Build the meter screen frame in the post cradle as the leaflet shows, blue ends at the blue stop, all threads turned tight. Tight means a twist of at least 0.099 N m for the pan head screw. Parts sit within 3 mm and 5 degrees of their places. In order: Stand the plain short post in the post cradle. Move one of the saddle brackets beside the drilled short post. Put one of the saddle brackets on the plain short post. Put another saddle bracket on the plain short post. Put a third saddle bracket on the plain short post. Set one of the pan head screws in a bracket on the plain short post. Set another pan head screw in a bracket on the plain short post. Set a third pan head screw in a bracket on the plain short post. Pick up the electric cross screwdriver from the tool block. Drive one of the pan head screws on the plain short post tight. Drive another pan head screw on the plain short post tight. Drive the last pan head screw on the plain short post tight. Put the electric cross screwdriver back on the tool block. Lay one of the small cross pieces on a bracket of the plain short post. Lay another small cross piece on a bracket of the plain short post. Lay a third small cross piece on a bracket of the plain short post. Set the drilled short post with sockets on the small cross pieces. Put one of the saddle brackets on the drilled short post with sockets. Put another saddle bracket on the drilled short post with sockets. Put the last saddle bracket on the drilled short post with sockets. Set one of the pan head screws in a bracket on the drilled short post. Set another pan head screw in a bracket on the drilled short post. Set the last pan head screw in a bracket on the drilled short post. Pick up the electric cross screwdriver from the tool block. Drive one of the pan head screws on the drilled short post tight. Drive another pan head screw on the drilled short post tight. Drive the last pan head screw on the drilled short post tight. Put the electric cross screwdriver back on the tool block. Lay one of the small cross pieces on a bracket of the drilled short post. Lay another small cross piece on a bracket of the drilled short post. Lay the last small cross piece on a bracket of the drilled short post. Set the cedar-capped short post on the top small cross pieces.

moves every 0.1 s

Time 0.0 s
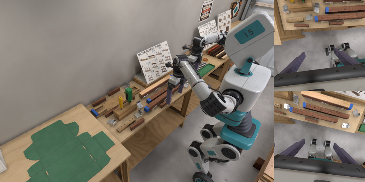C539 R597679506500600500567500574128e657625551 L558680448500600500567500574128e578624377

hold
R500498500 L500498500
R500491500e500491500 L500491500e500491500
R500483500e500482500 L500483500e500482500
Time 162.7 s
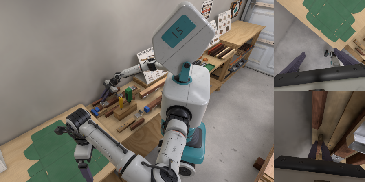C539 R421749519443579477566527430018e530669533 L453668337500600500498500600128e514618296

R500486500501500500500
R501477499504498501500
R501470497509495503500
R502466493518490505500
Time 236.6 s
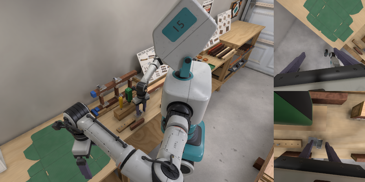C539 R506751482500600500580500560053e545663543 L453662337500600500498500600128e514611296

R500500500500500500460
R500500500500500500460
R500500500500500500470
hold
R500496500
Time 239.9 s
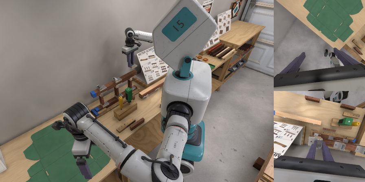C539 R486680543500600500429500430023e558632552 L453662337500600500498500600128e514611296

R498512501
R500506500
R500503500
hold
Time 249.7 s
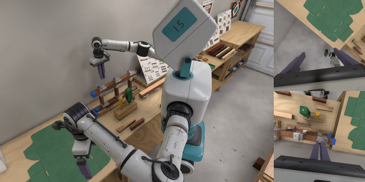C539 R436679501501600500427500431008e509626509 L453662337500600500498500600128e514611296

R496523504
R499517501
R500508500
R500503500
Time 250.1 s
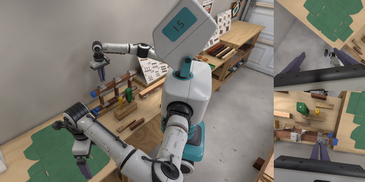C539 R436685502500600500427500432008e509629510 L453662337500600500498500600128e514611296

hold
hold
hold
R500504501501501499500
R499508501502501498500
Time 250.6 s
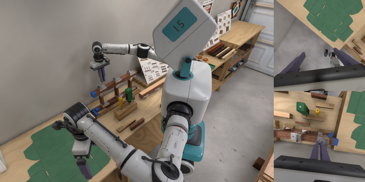C539 R436686502501600501426502432008e509629510 L453662337500600500498500600128e514611296

R499513501504500496500
R499516502505500495500
R499517501
R499515500
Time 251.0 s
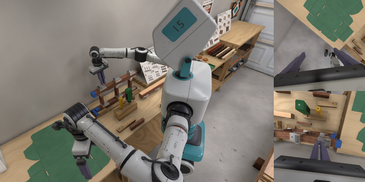C539 R435693502506600506427509433008e506632502 L453662337500600500498500600128e514611296

R499511501
R500508500 L500500500
hold
hold
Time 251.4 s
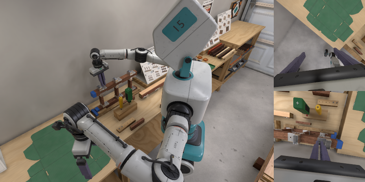C539 R435695503506600506427508433008e506634503 L453662337500600500498500600128e514611296

R500502500
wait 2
R500500500
R500499500
hold
R499499499
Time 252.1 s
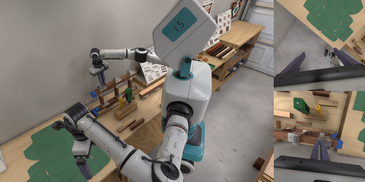C539 R435695503506600506427508433008e506634503 L453662337500600500498500600128e514611296

R499501499
R500502499
R500502500
hold
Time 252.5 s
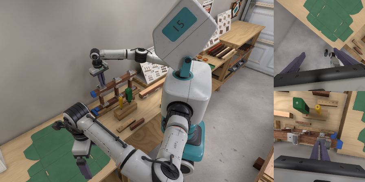C539 R435696502506600506427508433008e506634503 L453662337500600500498500600128e514611296

hold
hold
R500502500
R500503500
R500504501
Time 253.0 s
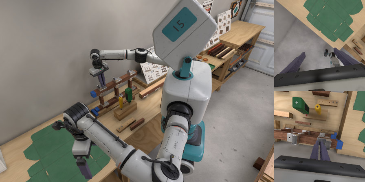C539 R435697502506600506427508432008e506634503 L453662337500600500498500600128e514611296

R500503500
R500502500
hold
hold
hold
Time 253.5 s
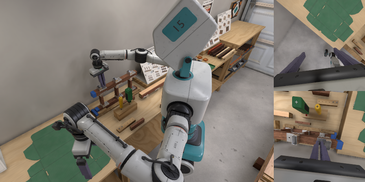C539 R435697502506600506427508433008e506634503 L453662337500600500498500600128e514611296

R500502500500500499513
hold
hold
hold
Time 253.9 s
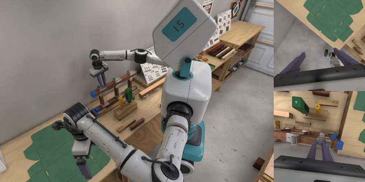C539 R435697502507600506427509432021e505635502 L453662337500600500498500600128e514611296

hold
hold
R500493500
R500485500
R502478497500498501500
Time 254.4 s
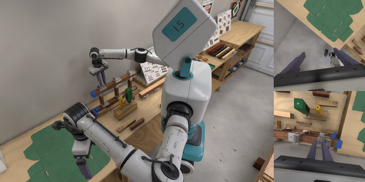C539 R435693502506600506427509432021e505633501 L453662337500600500498500600128e514611296

R505476492500495500500
R511484483499489500500
R518496471498483500500
R525509463497479500500
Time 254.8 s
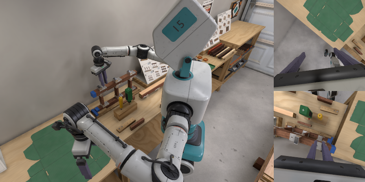C539 R441688493504600506441507419021e508630509 L453662337500600500498500600128e514611296

R530519456497476499500
R532526452497475499500
R531529451497476500500
R531531453497476500500
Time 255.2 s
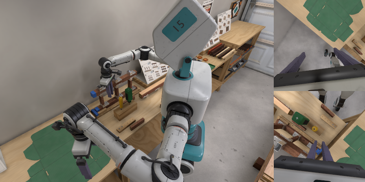C539 R454699472502600504474504403021e511636516 L453662337500600500498500600128e514611296

R530532454497476500500
R529535454497477500500
R528537456498478500500
R524539463498479500500
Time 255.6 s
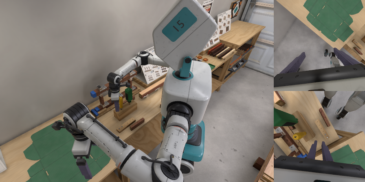C539 R466715453501600502509502400021e510644513 L453662337500600500498500600128e514611296

R520540470498482500500
R512537481499489501500
R506530491499494501500
R502520497
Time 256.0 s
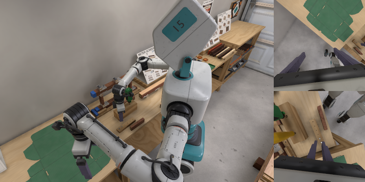C539 R470729446500600500524500403021e510653509 L453662337500600500498500600128e514611296

R500510500
R500505500
hold
hold
R500500500
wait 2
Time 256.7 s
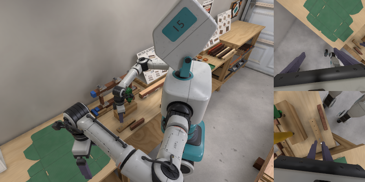C539 R470731446500600500524500403021e510654509 L453662337500600500498500600128e514611296

R500505500
R500512500
R501523500
R501531500
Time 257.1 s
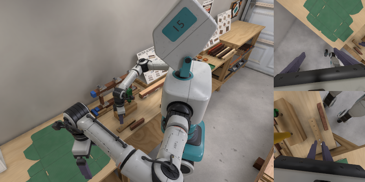C539 R470735446500600500524500403021e510657509 L453662337500600500498500600128e514611296

R500530500
R500525499
R500517500
R500509500500500500500
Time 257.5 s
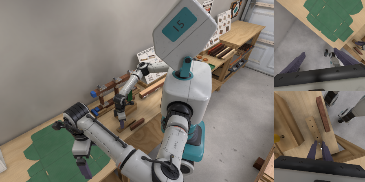C539 R471747446500600500524500403021e511663507 L453662337500600500498500600128e514611296

R500503500
R500502500
hold
hold
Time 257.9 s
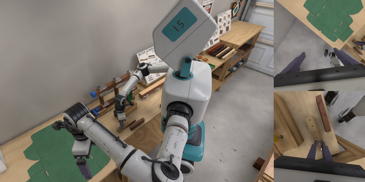C539 R470749446500600500524500403021e511663506 L453662337500600500498500600128e514611296

hold
R500500500500500500479
hold
hold
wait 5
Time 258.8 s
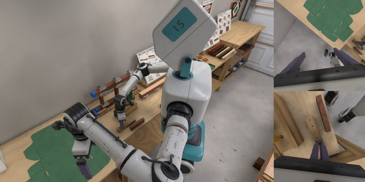C539 R470749446500600500524500403008e511663506 L453662337500600500498500600128e514611296

R500496500
R500490500e498491502
R500480500
R500469500
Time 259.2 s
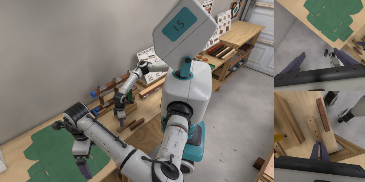C539 R470743446500600500524500403008e511660507 L453662337500600500498500600128e514611296

R500458502500501500500
R499446505500502500500
R499440509500504499500
R499438515500507499500
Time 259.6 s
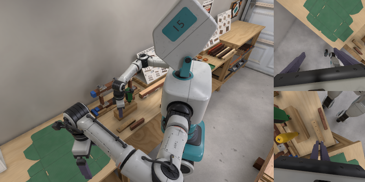C539 R470719449499600500520500402008e510649512 L453662337500600500498500600128e514611296

R498441523500510499500
R497445532501512499500
R496451540501515499500
R495457546500517499500
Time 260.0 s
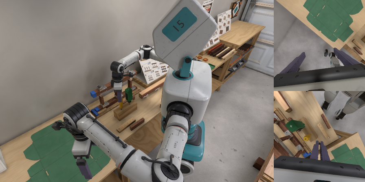C539 R469695464500600500500500400008e515637521 L453662337500600500498500600128e514611296

R494463551500519499500
R494469555500520500500
R494473557501520500500
R493477558501520500500
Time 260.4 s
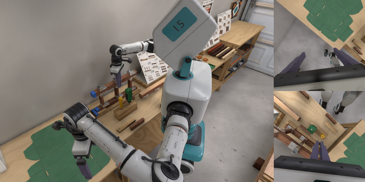C539 R467682488500600500470500405008e524631532 L453662337500600500498500600128e514611296

R493480559501521500500
R493483560501521500500
R494488559500521500500
R494494556500521500500
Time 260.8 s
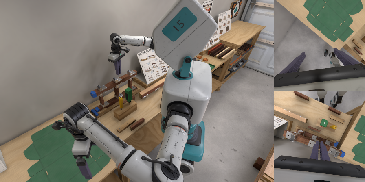C539 R464675514500600499441499419008e532628538 L453662337500600500498500600128e514611296

R495502547501518500500
R496512535502514500500
R497519521501509500500
R499522510
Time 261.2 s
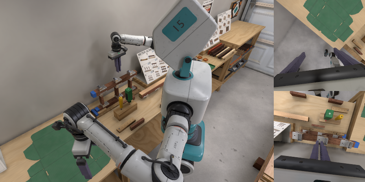C539 R463680527500600500428500431008e535630541 L453662337500600500498500600128e514611296

R500519502500501500500
R500510499
R500504500
R500502500
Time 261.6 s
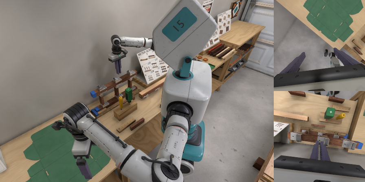C539 R463685527500600500427500432008e535632542 L453662337500600500498500600128e514611296

hold
hold
hold
R499504500501500501500
R498509501
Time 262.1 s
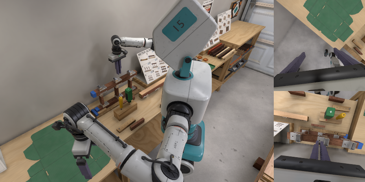C539 R463686527500600500427500432008e535633542 L453662337500600500498500600128e514611296

R498515501502500500500
R498518501502500501500
R499517500
R500513501
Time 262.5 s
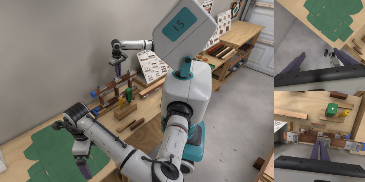C539 R462693528499600503427501432008e536635542 L453662337500600500498500600128e514611296

R500509500
R500506500
R500503500
hold
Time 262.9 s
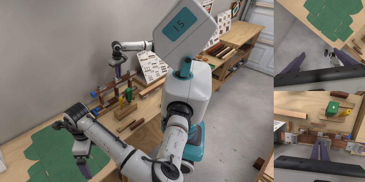C539 R462695528499600503427501432008e536637542 L453662337500600500498500600128e514611296

hold
R500500500
R500499500
hold
R501499501
R501501501
R500502500
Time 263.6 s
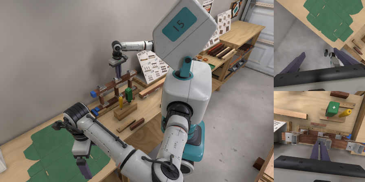C539 R463695528499600502427501432008e536637543 L453662337500600500498500600128e514611296

R500502500
hold
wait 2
R500501500
R500503500
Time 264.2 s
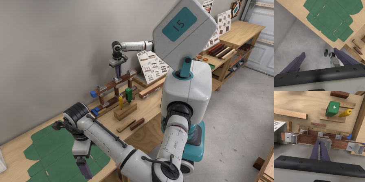C539 R463696528499600502427501432008e536637543 L453662337500600500498500600128e514611296

R500504500
R500504500
hold
hold
hold
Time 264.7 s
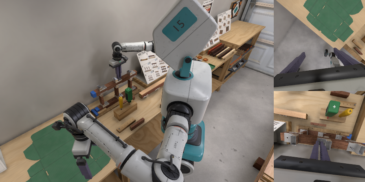C539 R462697528499600503427501432008e536637543 L453662337500600500498500600128e514611296

R500502500500500499513
hold
R500502500500500500500
hold
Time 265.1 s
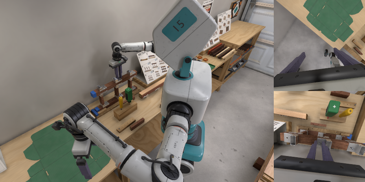C539 R462697528499600503427501432021e536637542 L453662337500600500498500600128e514611296

hold
hold
R500493500
R500486499
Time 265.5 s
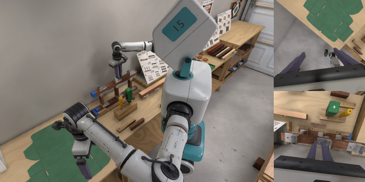C539 R462696528499600503427501432021e536637542 L453662337500600500498500600128e514611296

R500478495500498500500
R501474489500495500500
R502477475500490500500e494486495
R502484462500486499500
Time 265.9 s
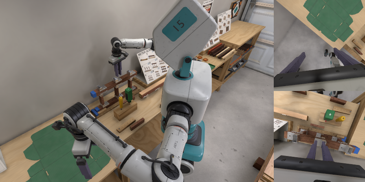C539 R463686520499600503435501424021e535632541 L453662337500600500498500600128e514611296

R503493449500482499500
R503500441499479499500
R503505439499479499500
R503508439499480499500
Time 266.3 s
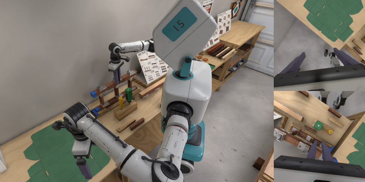C539 R464686498499600502457502410021e527631535 L453662337500600500498500600128e514611296

R503511439499480499500
R503514439499480500500
R503517440499481500500
R503520442499481500500
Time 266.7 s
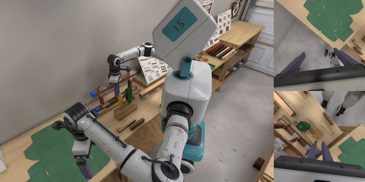C539 R465693468500600501490501401021e517634524 L453662337500600500498500600128e514611296

R502525444499481500500
R503531447499481500500
R502540454499483500500
R502547463499486500500
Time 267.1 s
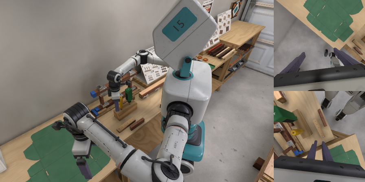C539 R465708447500600501517501401021e508640510 L453662337500600500498500600128e514611296

R501550475499490500500
R500549486499494500500
R500541494
R500531499
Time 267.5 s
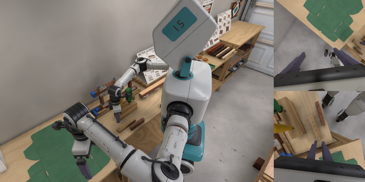C539 R466727441501600500524500403021e507651503 L453662337500600500498500600128e514611296

R500518500500500501500
R500509500
R500504500
hold
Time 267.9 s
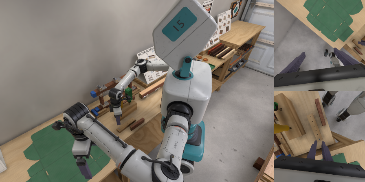C539 R466731441500600500525500403021e507654502 L453662337500600500498500600128e514611296

hold
R500500500
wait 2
R500505501
R500512501
R500523501
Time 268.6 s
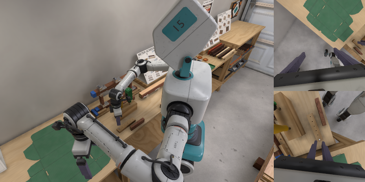C539 R466733441500600500524500403021e507655502 L453662337500600500498500600128e514611296

R500531500
R500531500
R500525500
R500516500
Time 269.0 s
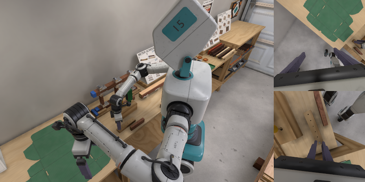C539 R466746441500600500524500403021e508661500 L453662337500600500498500600128e514611296

R500509500
R500504500
hold
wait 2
R500500500500500500479
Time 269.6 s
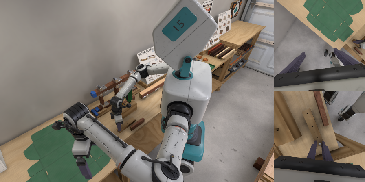C539 R466749441500600500524500403021e509662500 L453662337500600500498500600128e514611296

hold
hold
hold
hold
hold
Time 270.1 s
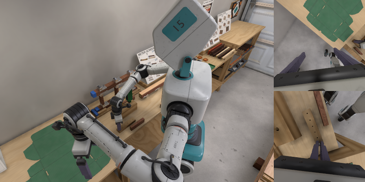C539 R466749441500600500524500403008e509662500 L453662337500600500498500600128e514611296

R500497500
R500490500
R500480500
R500470501
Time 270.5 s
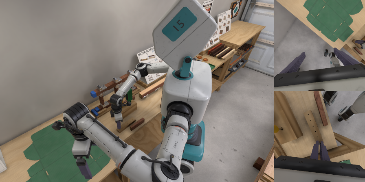C539 R466742441500600500525500403008e508660501 L453662337500600500498500600128e514611296

R500459503500501500500
R501448506500502500500
R503442511500504499500
R504440518500506499500
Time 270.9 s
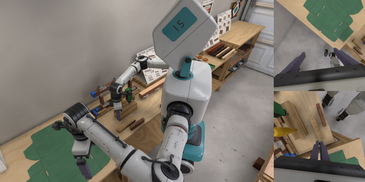C539 R466720445499600500520500402008e508650507 L453662337500600500498500600128e514611296

R506443527500508499500
R508449536500511499500
R509456544500513499500
R510461550500514499500
